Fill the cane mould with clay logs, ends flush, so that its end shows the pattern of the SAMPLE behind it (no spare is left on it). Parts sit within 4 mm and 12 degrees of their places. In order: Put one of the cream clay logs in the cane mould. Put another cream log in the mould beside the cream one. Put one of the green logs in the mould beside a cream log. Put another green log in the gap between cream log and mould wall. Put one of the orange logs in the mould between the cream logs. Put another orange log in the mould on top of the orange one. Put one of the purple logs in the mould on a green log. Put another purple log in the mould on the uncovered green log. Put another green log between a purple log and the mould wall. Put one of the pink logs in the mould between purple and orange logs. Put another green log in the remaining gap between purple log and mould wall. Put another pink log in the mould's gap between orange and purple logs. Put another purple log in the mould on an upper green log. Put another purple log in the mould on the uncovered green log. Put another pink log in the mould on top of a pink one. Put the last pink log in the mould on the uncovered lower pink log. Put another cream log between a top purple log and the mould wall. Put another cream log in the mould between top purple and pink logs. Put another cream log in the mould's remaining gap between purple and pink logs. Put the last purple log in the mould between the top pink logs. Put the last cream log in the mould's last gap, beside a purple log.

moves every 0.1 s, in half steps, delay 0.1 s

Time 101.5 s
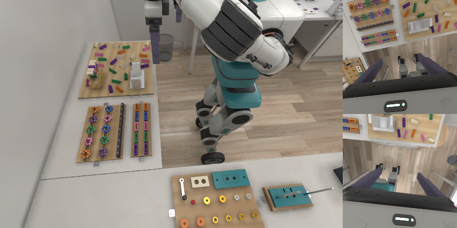C556 R511596462500600500496500600128e537542532 L490594384500600500496500600128e530540322

hold
B502500504
B506500515
B511500530
L498502497 B516501544
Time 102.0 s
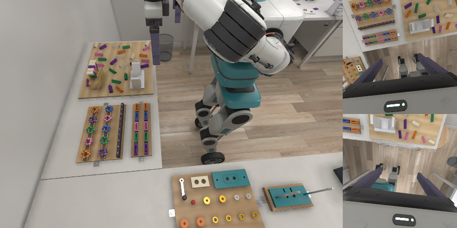C556 R509596460500600500493500600128e534542530 L490594381500600500493500600128e531540321

R498500497 B520501555
B523501564
B525502569
L502500499 B526502571
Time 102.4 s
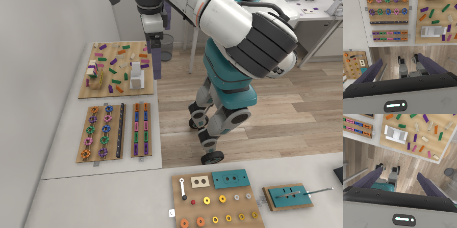C556 R494596442500600500475500597128e509542518 L489594362500600500475500597128e539540311

L501500497 B525502569
B523501565
B520501556
B516501545
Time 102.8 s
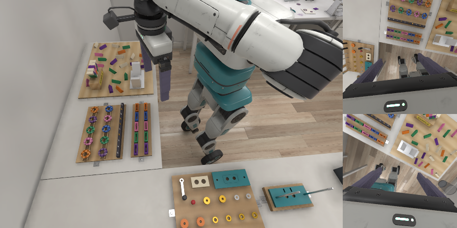C556 R482596422500600500458500591128e479542496 L492594342500600500458500591128e553540300

B511501533
R501500502 B506500519
L501498504
R501500504
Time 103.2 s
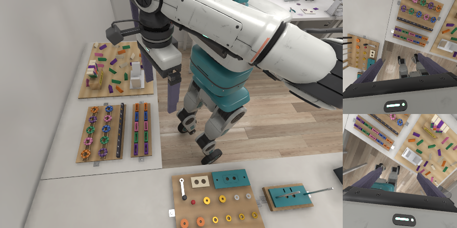C556 R477596409500600500448500586128e466542482 L496594330500600500448500585128e560540295

L499500503
hold
hold
hold
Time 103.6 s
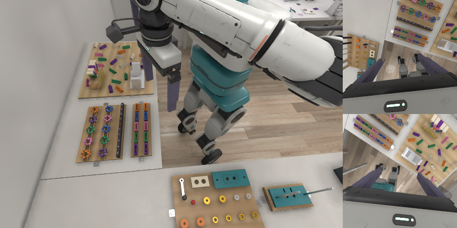C556 R477596410500600500448500586128e466542483 L495594331500600500448500586128e560540296

hold
R488512515500510500500
R475522531500522500500
R469528537500530500500
R471528536500534500500
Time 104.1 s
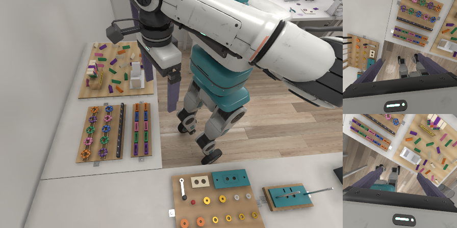C556 R474599413500600500456500590128e466544487 L495594331500600500448500586128e560540296

R472528533500538500500
R472528533501538502500
R473530535501538502500e510520534
R473530535500538500500
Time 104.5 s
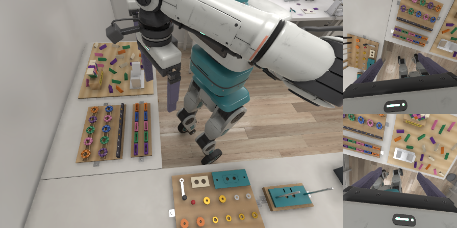C556 R468605421500600500482500598128e467551495 L495594331500600500448500586128e560540296

R472528533500536500500
R470530534502536499500
R470530534500538500500
R473528535501538502500
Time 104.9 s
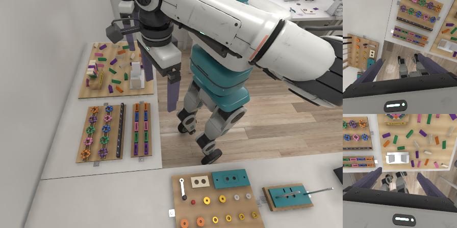C556 R461612428501600500511500599128e469556502 L495594331500600500448500586128e560540296

R474528534501536502500
R472530533500538500500
R472530533500538500500
R472530533501536502500
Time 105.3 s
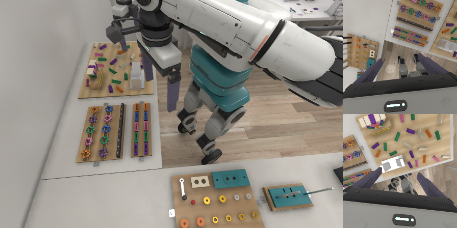C556 R455618436500600500539500592128e472563508 L495594331500600500448500586128e560540296

R472530533501538502500
R472530533500538500500
R472530533500538500500
R474530534500536500500
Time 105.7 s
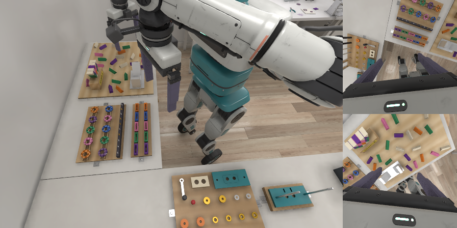C556 R449625443500600500564500577128e475569513 L495594331500600500448500586128e560540296

R473530532501530502500
R475530531501524502500
R486520519500514500500
R494506506
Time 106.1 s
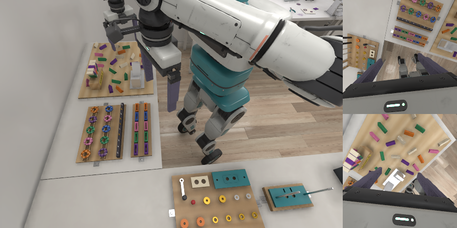C556 R443632450500600500580500559128e478574516 L495594331500600500448500586128e560540296

hold
hold
hold
hold
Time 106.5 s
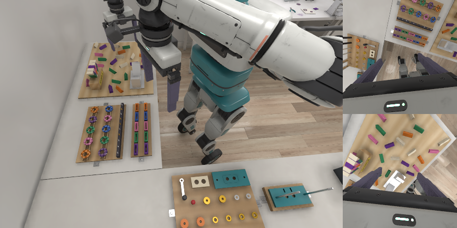C556 R442633451500600500582500558128e478574517 L495594331500600500448500586128e560540296

R501510516500488500460
R500522533500476500460
R500532540500470500460
R499538539500466500500
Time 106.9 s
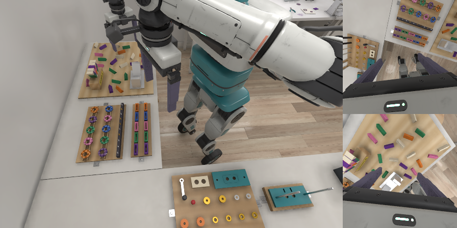C556 R442636456500600500574500567128e480577519 L495594331500600500448500586128e560540296

R499542539500464500500
R501542538501462502500
R501542538501462502500
R500544536502462499460
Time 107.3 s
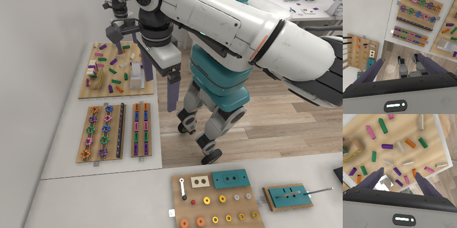C556 R442645464500600500552500585104e487583523 L495594331500600500448500586128e560540296

R499544534500464500469
R499544534500464500500e528522513
R499544532501468502500e524520511
R498540523501474502500e517512508
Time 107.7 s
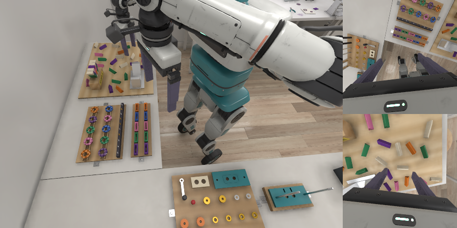C556 R442655472500600500527500596088e493587526 L495594331500600500448500586128e560540296

R502526513502484499500
hold
R500500500500500500500
hold
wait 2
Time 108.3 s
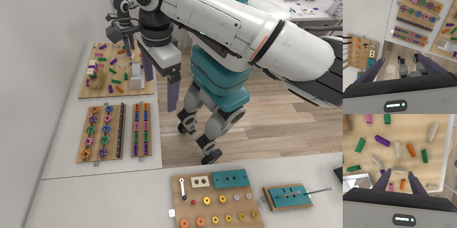C556 R442660474500600500517500598062e495588527 L495594331500600500448500586128e560540296

R500522500
R500542500
R500540500e494490499
R498524501e494488499
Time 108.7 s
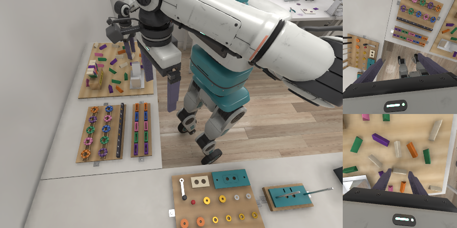C556 R442665474500600500517500598062e494588527 L495594331500600500448500586128e560540296

R500510500
hold
hold
R500500500
R500500500500500500485
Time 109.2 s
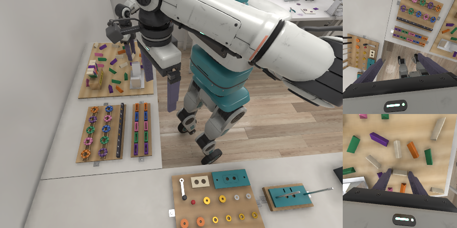C556 R442667474500600500518500598062e494586527 L495594331500600500448500586128e560540296

hold
hold
hold
R500496500
R500474500500502500500
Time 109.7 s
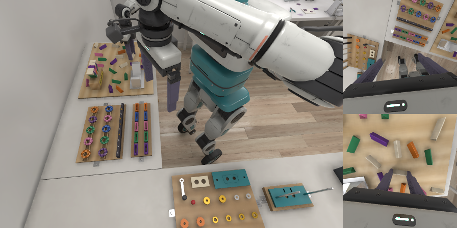C556 R442667474500600500518500598050e494586527 L495594331500600500448500586128e560540296

R501450497500504500500
R502434492500516500500
R504428485500528500500
R507432474500534500500
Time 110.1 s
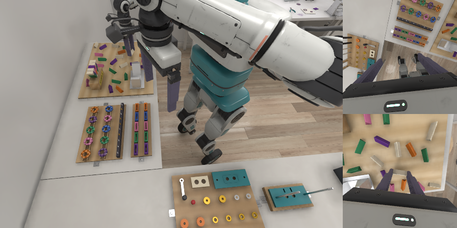C556 R442658473500600500523500597050e494586527 L495594331500600500448500586128e560540296

R510440465500536500500
R512450453500536500500
R515458447499534498500
R516468441499534498500
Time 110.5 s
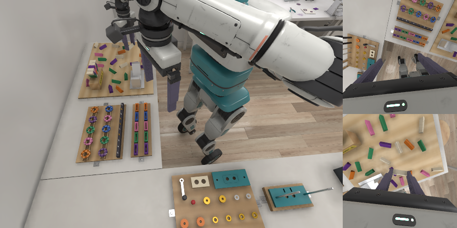C556 R444644466499600500548500588050e490584525 L495594331500600500448500586128e560540296

R516478437500536500500
R518486433500536500500
R519494430499536498500
R517502431499536498500e457466461
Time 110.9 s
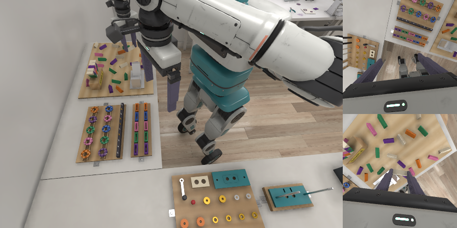C556 R448639452499600500570500572050e481579519 L495594331500600500448500586128e560540296

R517508431500534500500
R516514434498534501500
R517524436497536499500
R515532440497536499500
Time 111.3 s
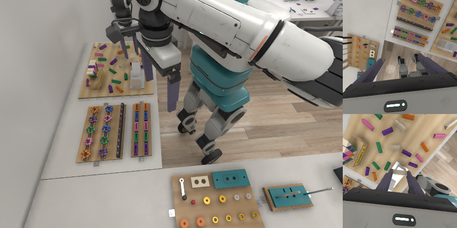C556 R452640437500600501586500551050e471572509 L495594331500600500448500586128e560540296

R515538442498536501500
R513546451498536501500
R511554459499534498500
R506558472499528498500
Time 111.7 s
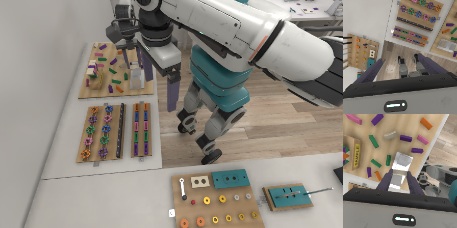C556 R455649424500600501597500525050e463569498 L495594331500600500448500586128e560540296

R503554483498520501500
R501532494498510501500
R502508499
hold
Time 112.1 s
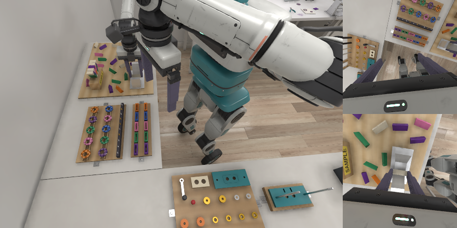C556 R456660420500600500599500510050e459572492 L495594331500600500448500586128e560540296

hold
R498512501
R498524501
R500524500
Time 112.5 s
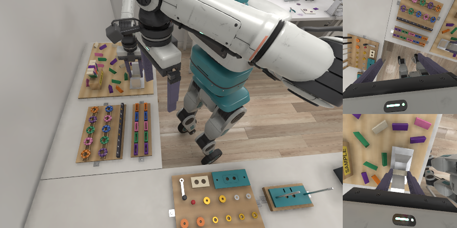C556 R456660420500600500599500510050e459573493 L495594331500600500448500586128e560540296

R500516500
R500508500
hold
hold
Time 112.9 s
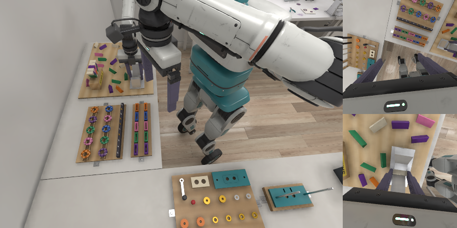C556 R456664420500600500599500510050e459574492 L495594331500600500448500586128e560540296

hold
R500500500500500500512
hold
hold
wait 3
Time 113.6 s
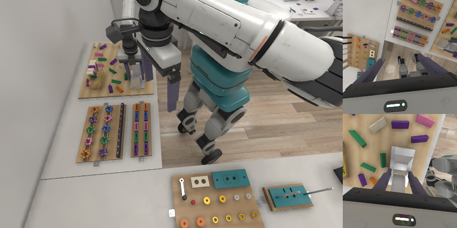C556 R456664420500600500599500510062e459574492 L495594331500600500448500586128e560540296

R500486500
R500460500e506480508
R501438512500492500500
R503426529500480500500
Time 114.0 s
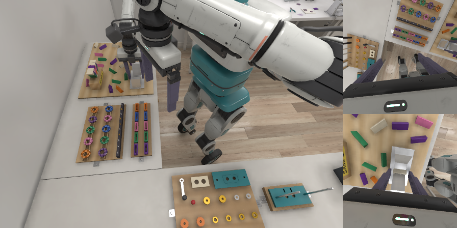C556 R456660420500600500599500510062e459572493 L495594331500600500448500586128e560540296

R504432553500470500500
R506448570500466500500
R508466584502466499500
R508480591502466499500
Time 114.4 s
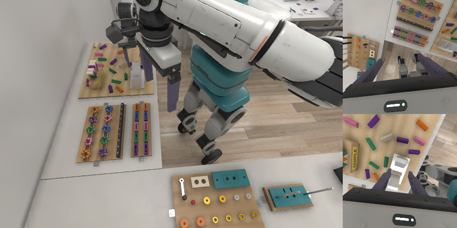C556 R457647429500600499596501527062e468571506 L495594331500600500448500586128e560540296

R507492594503464501500
R505502595503464501500
R505508595502466499500
R507510594502466499500
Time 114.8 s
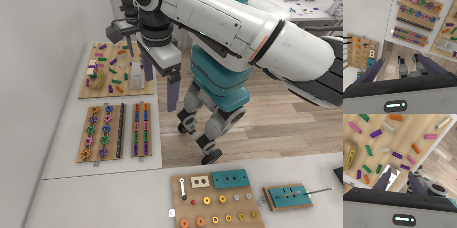C556 R458643451500600499584501554062e485581522 L495594331500600500448500586128e560540296

R507514594503466501500e588552535
R507518594503464501500e590556527
R506520592502464499500e586534522
R506522592502466499500e581506518
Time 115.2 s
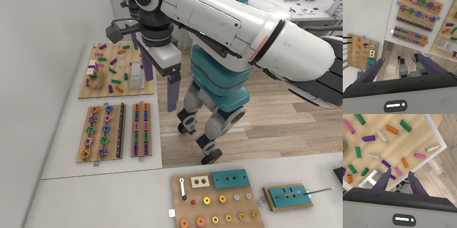C556 R460646472500600499567501575062e505593531 L495594331500600500448500586128e560540296

R506524592503466501500e579492515
R508526591503464501500e573492509
R506528589503464501500e565498505
R505530588501464502500e558502500
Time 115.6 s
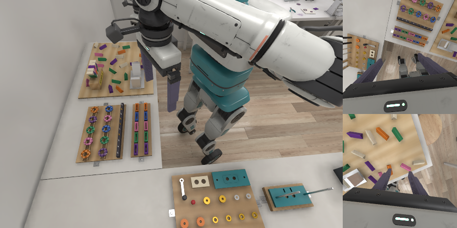C556 R461651492500600499545501589062e523593534 L495594331500600500448500586128e560540296

R505532580501470502500e547502498
R504530564502480499500e533502500
R503522541502490499500e516502499
R502510518e509502499
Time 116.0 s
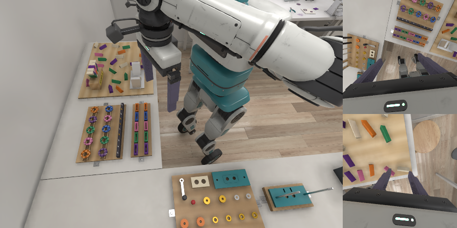C556 R462657508500600499526501597062e533594534 L495594331500600500448500586128e560540296

hold
R499500498501500502500
hold
hold
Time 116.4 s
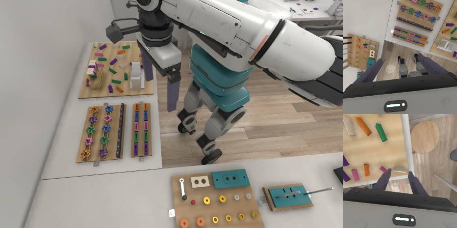C556 R463660511500600500523500597062e535594534 L495594331500600500448500586128e560540296

R500522500
R500542500
R499538498
R499524498e499510498
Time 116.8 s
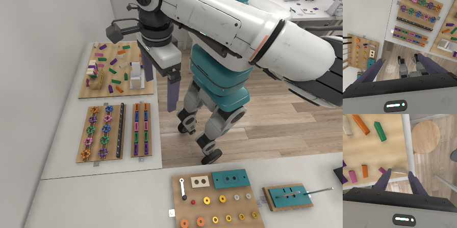C556 R463664511500600500523500597062e534594534 L495594331500600500448500586128e560540296

R500512500e499508498
hold
hold
hold
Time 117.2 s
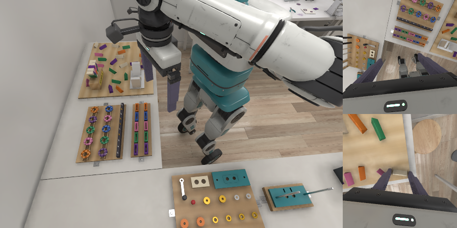C556 R462668511500600500523500597062e534595534 L495594331500600500448500586128e560540296

R500500500500500500484
hold
hold
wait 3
R500484500
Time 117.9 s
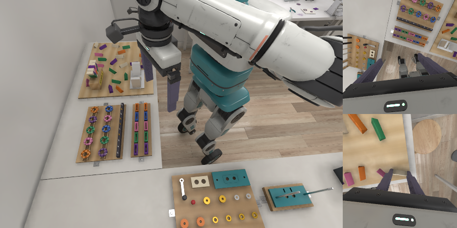C556 R462668511500600500523500597050e534595534 L495594331500600500448500586128e560540296

R500458500
R501432490500508500500e496498501
R500414474500520500500e481496501
R496412455502530499500e468472507
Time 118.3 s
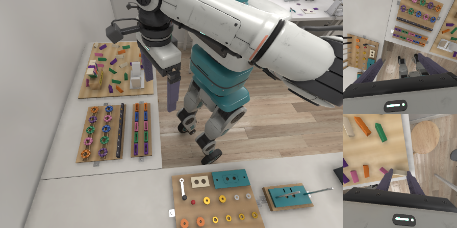C556 R462659510499600500525500597050e534594534 L495594331500600500448500586128e560540296

R493422435501534497500e453452509
R492436419499536498500e444456506
R492446409499536498500e433462501
R493458402497536499500e425466495
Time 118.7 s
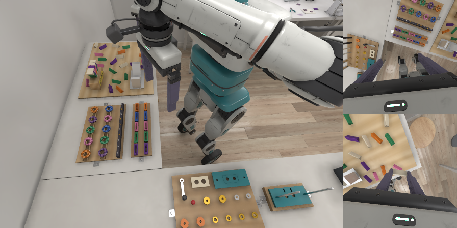C556 R461642497500600501548499587050e525587535 L495594331500600500448500586128e560540296

R493468399497536499500e418480489
R492476397498538501500
R489484397500538500500
R490494394499536498500
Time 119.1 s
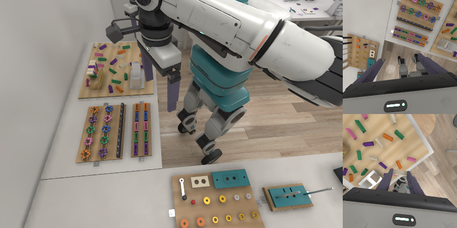C556 R460634475500600501571500571050e506581532 L495594331500600500448500586128e560540296

R490502394497536499500
R491510396498538501500
R492518397498538501500
R491530400498538501500
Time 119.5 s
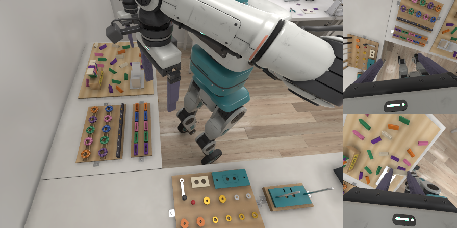C556 R458634452500600501587499549050e483580521 L495594331500600500448500586128e560540296

R491544407498536501500
R493562421498536501500e444508441
R494578437498534501500
R494580458497526502500
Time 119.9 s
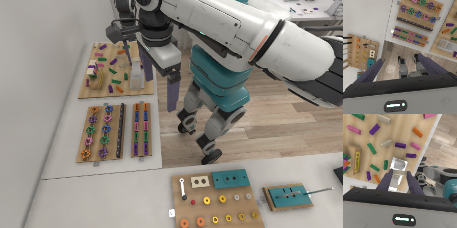C556 R457644431501600501597499523050e467581505 L495594331500600500448500586128e560540296

R498576482498514501500
R499554498498506501500
hold
R499504503
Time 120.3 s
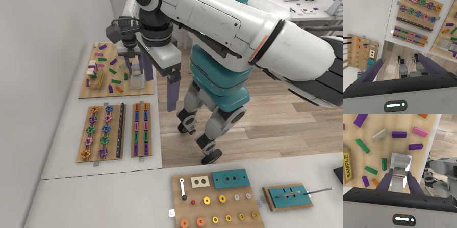C556 R456659426500600500599500510050e463586500 L495594331500600500448500586128e560540296

hold
hold
R498512501
R498524501
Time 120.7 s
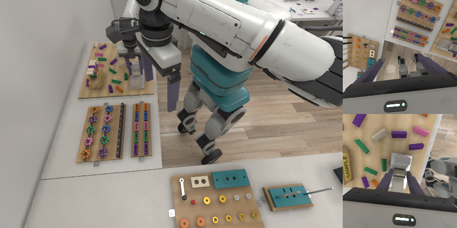C556 R456660426500600500599500510050e464586501 L495594331500600500448500586128e560540296

R500524500
R500516500
R500508500
hold
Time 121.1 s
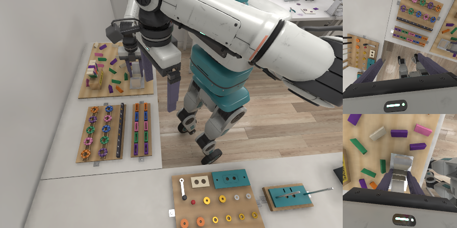C556 R456664426500600500599500510050e464587500 L495594331500600500448500586128e560540296

hold
R500500500500500500512
hold
hold
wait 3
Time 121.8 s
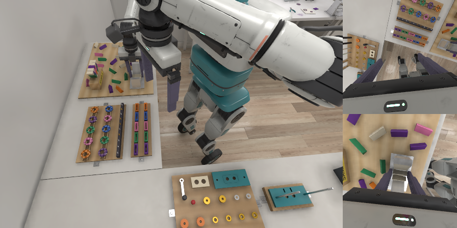C556 R456665426500600500599500510062e464588500 L495594331500600500448500586128e560540296

R500494500
R500470500
R497442499503502501500
R483424492507510500500
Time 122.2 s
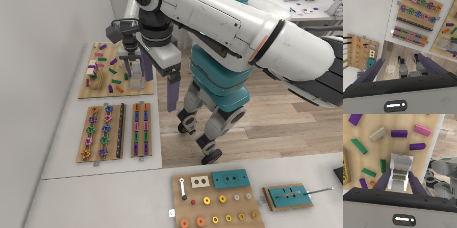C556 R456662426500600500599500510062e464587501 L495594331500600500448500586128e560540296

R463426484512518499500
R436460475519524499500e460482428
R416498467522526500500e456492409
R409528464521528498500e462504403
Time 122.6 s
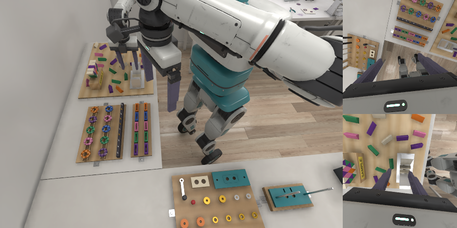C556 R448648423500600509600500498062e458583491 L496594331500600500448500586128e560540296

R414544468521528498500
R431548476518522498500
R450544483512516499500
R474528493
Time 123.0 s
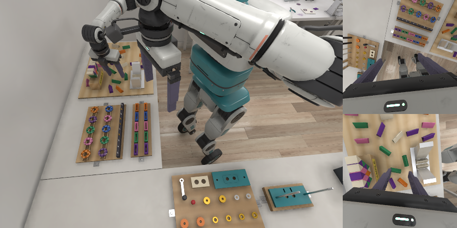C556 R430655416507597523598499478062e452585471 L495594331500600500448500586128e560540296

R492512498502502503500
hold
hold
hold
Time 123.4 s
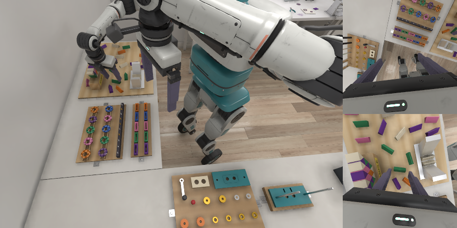C556 R427659415507596526597500474062e451586466 L495594331500600500448500586128e560540296

hold
R499522503500498500500
R499542503
R500540500500498500500
